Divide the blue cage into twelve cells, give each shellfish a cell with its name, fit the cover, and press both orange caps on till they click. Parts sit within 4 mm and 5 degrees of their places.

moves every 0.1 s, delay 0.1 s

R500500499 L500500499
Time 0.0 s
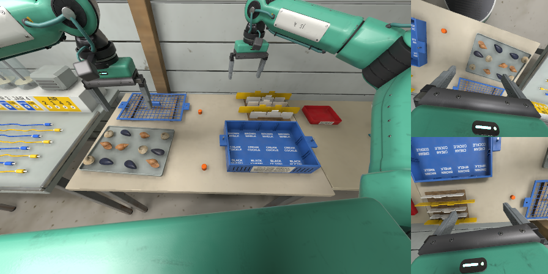C551 R540578396500600499401500489110e608534334 L444568335500600499400500490110e362526293

B502496499
B506487496
B511474491
B516463487
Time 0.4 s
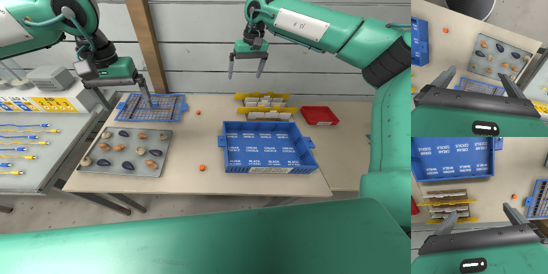C551 R540577397500600500401500489110e609534335 L444568336501600500400501490110e363526294

B520454484
B523448483
B524445482
B523446482
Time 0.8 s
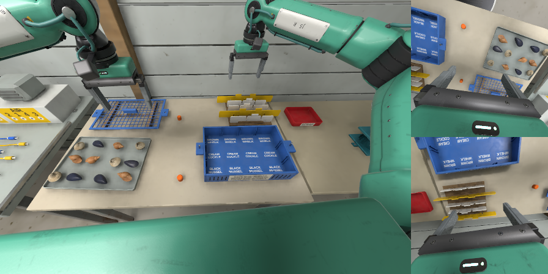C551 R540578396500600499401500489110e605534333 L444568335500600499400500490110e359526290

B521451483
B518459485
B513469489
B508480493
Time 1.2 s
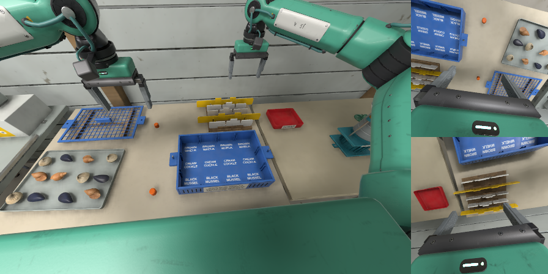C552 R540578396500600499401499489110e606534333 L444568335500600499400500490110e360525292

hold
hold
hold
hold
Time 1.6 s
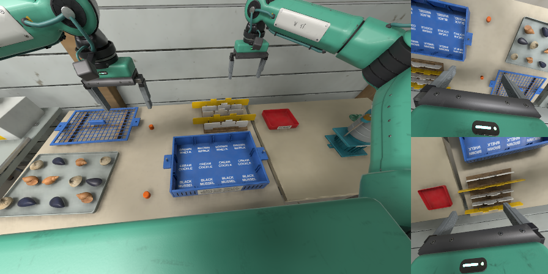C551 R540578396500600499401500489110e609534335 L444568335500600499400500490110e362526293

L502501500
hold
hold
R499501498500501500460
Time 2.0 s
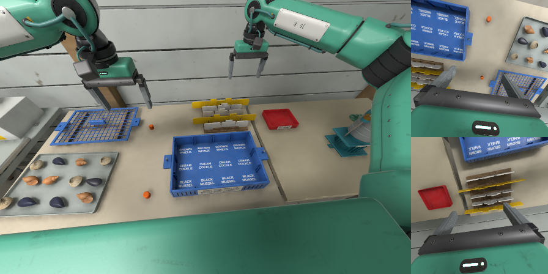C551 R540578396500600499401500489110e608534334 L444568335500600499400500490110e362526293

R499504497500505500460
R498509496500511500460
R496517493500521500460
R494525490500530500460
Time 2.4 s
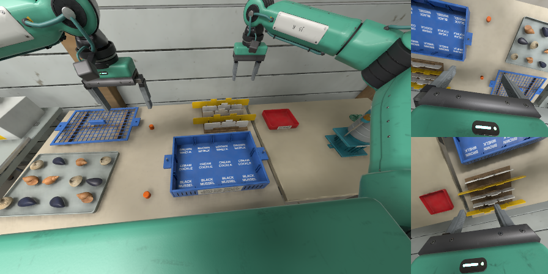C551 R539582395500600499400500508049e609536334 L444568335500600499400500490110e362526293

R492530488501536500500
R491533486501540500500
R491533486500541500500e501508501
R492533486500541500500e501508501
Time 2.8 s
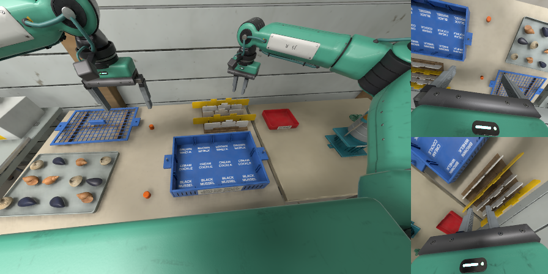C551 R535596389500600500421500561030e610540335 L444568335500600499400500490110e362526293

R492533486500541500500e501509501
R492533487500541501500e501510501
R492532488501538501500
R493531489501532500500
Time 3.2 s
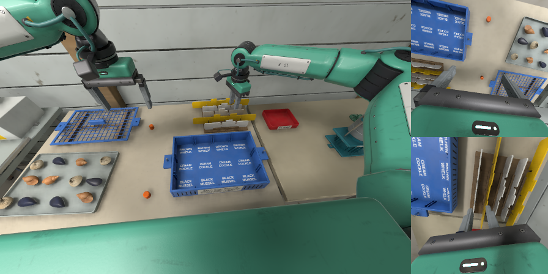C551 R532610384500600500470500595030e610544335 L444568335500600499400500490110e362526293

R495528493500520500500
R498526497500509500500
R500518499
R500510499500501500500
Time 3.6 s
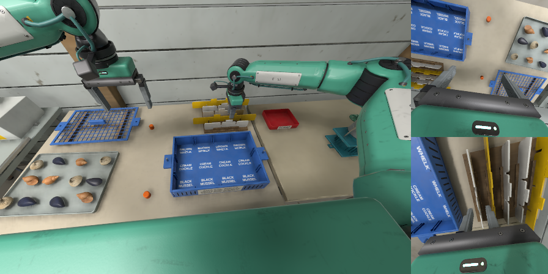C551 R531621382500600500489500599030e609549336 L444568335500600499400500490110e362526293

R500503499
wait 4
R501500498
hold
hold
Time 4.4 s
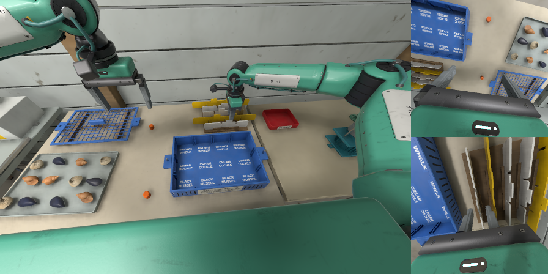C551 R531621382500600500490500599030e610549336 L444568335500600499400500490110e362526293

R500501499
hold
R500502499
R498509497499500500500
R497517495497500500500
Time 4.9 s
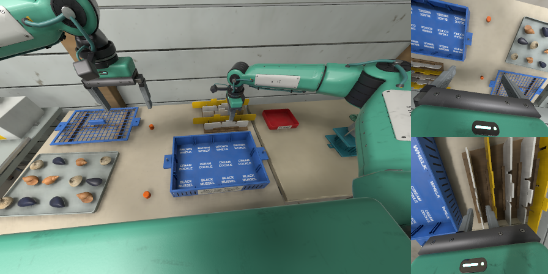C551 R530623382500600499490501599030e609550337 L444568335500600499400500490110e362526293

R498525496
R499528498
R500522499e497509502
R501512500e498504501
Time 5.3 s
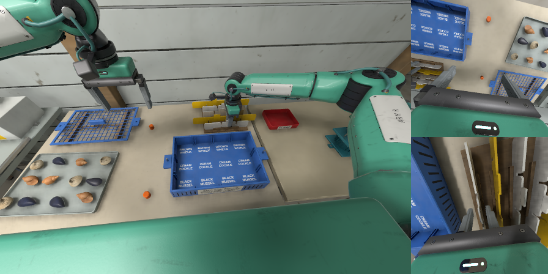C551 R530634381500600497490503599030e607555337 L444569335500600499400500490110e362526293

R500505499e498501501
R500502499
hold
R501500499500500500470
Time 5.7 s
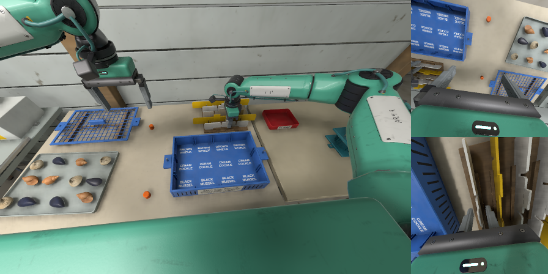C551 R530635381500600497490503599030e607555338 L444568335500600499400500490110e362526293

hold
hold
hold
R500501499
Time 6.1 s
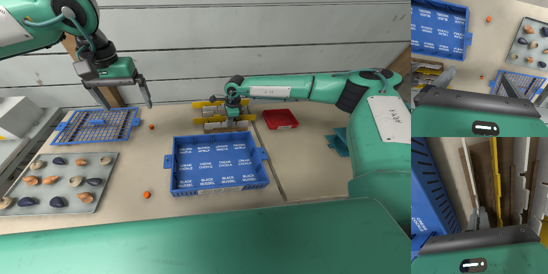C551 R530635381500600497490503599004e607555338 L444568335500600499400500490110e362526293

hold
hold
hold
hold
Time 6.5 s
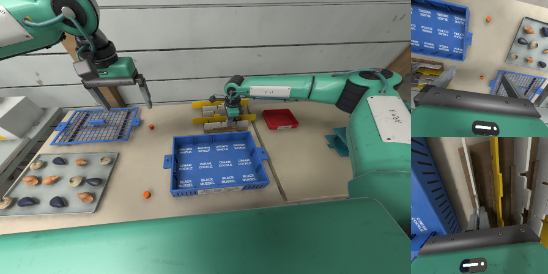C551 R530635381500600497489503599004e607555338 L444568335500600499400500490110e362526293

hold
R500494499
R500487499
R500476499
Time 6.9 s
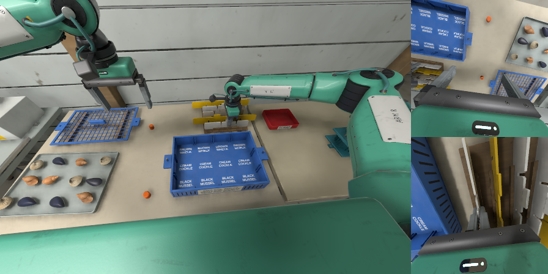C551 R530632381500600497490503599004e608554337 L444568335500600499400500490110e362526293

R500467499
R499463498
R497464494500503500500
R488472481500514500500e498482499
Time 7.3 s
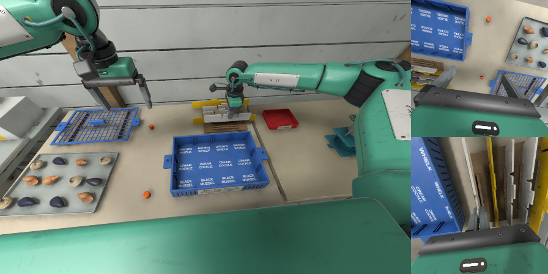C551 R529617380500600497491503600004e609547336 L444568335500600499400500490110e362526293

R477482466500526500500
R469490455501534499500
R465496450501539499500
R464499448500540500500
